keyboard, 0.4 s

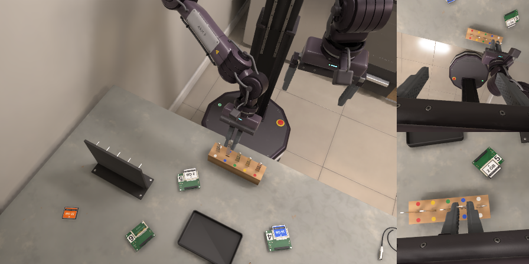R 120 840 438, -24 87 -44, -88 0 48, 12. L 261 516 399, 0 100 0, -94 0 33, 110. Base. Camera 962, 2 87 50, 100 -2 0

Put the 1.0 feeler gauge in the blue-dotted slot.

R> f12 s1 x12
